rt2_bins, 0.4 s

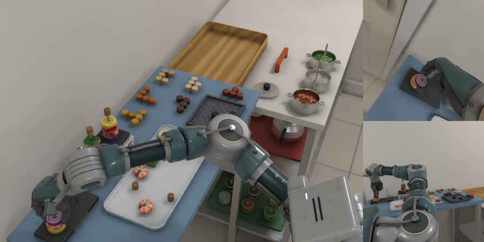R 666 83 54, 1 0 -100, 99 16 1, 33, tips 15 22 124, 24 70 125, 6 69 125, -10 43 57, -22 41 52. Base. Camera 27 513 957, 42 -64 -65, -83 -55 0

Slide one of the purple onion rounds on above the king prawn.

0 129 128 130 128 128 128 159 128 121 129 128 131 128 127 133 129 128 128 128 128 128 128 128 128 128
